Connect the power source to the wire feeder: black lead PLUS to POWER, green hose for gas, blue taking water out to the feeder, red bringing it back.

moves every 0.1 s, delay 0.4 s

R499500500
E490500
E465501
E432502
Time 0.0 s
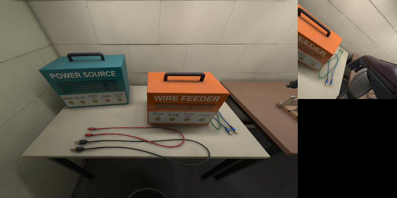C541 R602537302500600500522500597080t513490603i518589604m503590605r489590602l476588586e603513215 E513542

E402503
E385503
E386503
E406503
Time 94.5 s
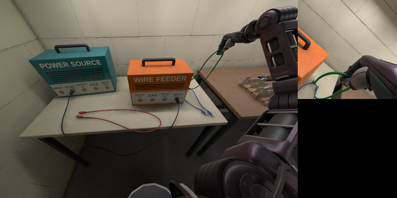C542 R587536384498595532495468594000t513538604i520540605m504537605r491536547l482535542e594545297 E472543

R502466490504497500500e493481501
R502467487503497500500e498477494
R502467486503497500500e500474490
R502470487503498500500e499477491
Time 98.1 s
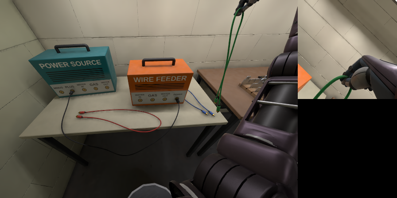C542 R588500384493588546486453587000t513538604i520539605m504537605r491536547l482535542e582523303 E472543

hold
hold
hold
hold
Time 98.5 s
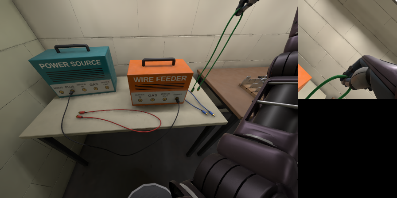C542 R588500384493588546486453587000t513538604i520539605m504537605r491536547l482535542e582523303 E472543

hold
hold
hold
hold
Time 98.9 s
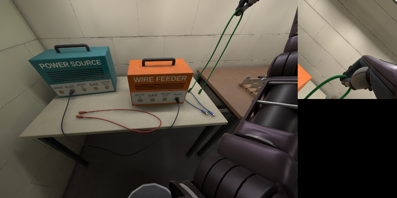C542 R588500384493588546486453587000t513538604i520539605m504537605r491536547l482535542e582523303 E472543

hold
hold
hold
hold
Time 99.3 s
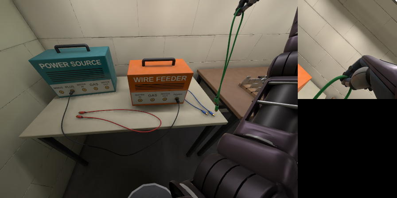C542 R588500384493588546486453587000t513538604i520539605m504537605r491536547l482535542e582523303 E472543

hold
hold
hold
hold
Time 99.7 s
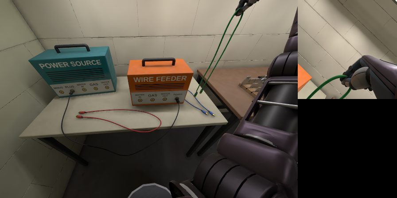C542 R588500384493588546486453587000t513538604i520539605m504537605r491536547l482535542e582523303 E472543

hold
hold
hold
hold
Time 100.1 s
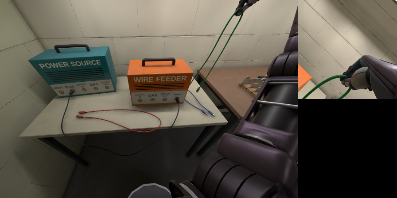C542 R588500384493588546486453587000t513538604i520539605m504537605r491536547l482535542e582523303 E472543

hold
hold
hold
hold
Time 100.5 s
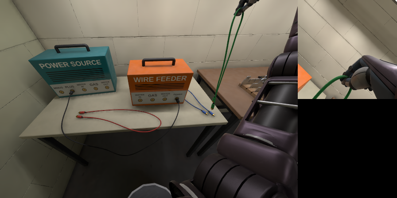C542 R588500384493588546486453587000t513538604i520539605m504537605r491536547l482535542e582523303 E472543

hold
hold
hold
hold
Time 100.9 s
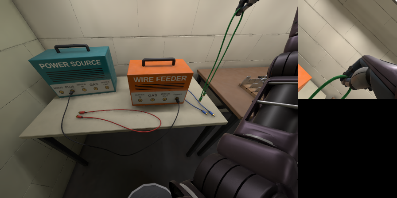C542 R588500384493588546486453587000t513538604i520539605m504537605r491536547l482535542e582523303 E472543

hold
hold
hold
hold
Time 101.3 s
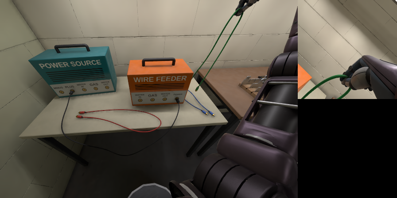C542 R588500384493588546486453587000t513538604i520539605m504537605r491536547l482535542e582523303 E472543

hold
hold
hold
hold
